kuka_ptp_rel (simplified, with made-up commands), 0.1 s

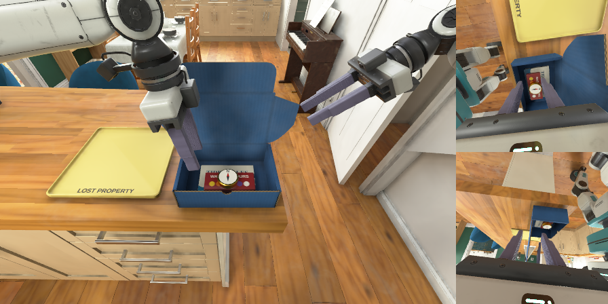R joints 78 49 -57 72 121 -91 -62, 537 -197 176, -1 77 -64, -100 1 3, 50. L joints 107 31 -92 100 109 -85 -21, 440 73 131, 0 -16 -99, 100 0 0, 50. Torso joints 390. Base. Head 0 45. Camera 151 0 427, 71 0 -71, 0 -100 0

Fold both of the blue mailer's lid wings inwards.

R: PTP_REL {A1 0.06, A2 -0.03, A3 -0.01, A4 0.03, A5 -0.02, A6 0.00, A7 0.09}
L: PTP_REL {A1 -0.70, A2 5.59, A3 0.66, A4 1.24, A5 0.99, A6 1.04, A7 -4.13}
